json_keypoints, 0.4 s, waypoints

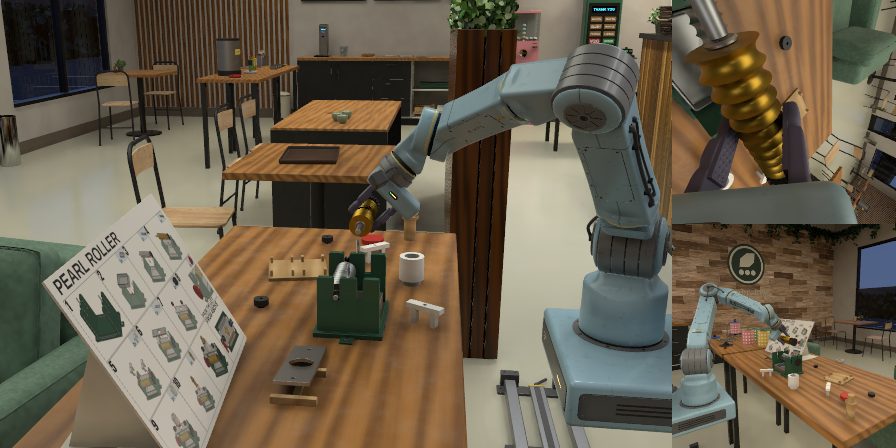R 545 31 211, 70 1 -72, 72 0 70, 38. Base. Camera 399 1298 547, 14 -95 -27, -99 -14 0
{"arm": {"points": [461.0, 30.2, 297.3, 524.0, 31.2, 191.0, 565.7, 31.4, 231.7]}, "base": [0.0, 0.0, 0.000]}

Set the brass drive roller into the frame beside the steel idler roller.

{"arm": {"points": [446.0, 45.7, 217.5, 529.4, 44.5, 130.6, 542.9, 44.1, 146.0]}, "base": [-0.1, 0.0, 0.000]}
